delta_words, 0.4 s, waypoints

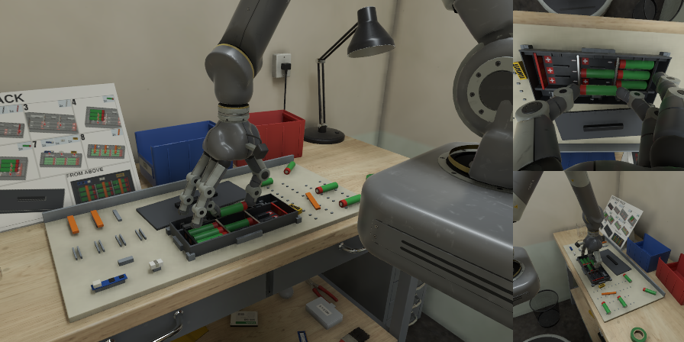R -47 365 702, -2 100 -2, -84 -3 -54, 60, tips 0 -43 176, 30 95 176, 0 40 178, -30 96 176. Base. Camera 436, 0 39 92, 100 -1 0

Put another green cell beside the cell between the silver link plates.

R down 8 away 2 tipaway 0 close 15t500506499i500499500m500490498r500498500 B500500500
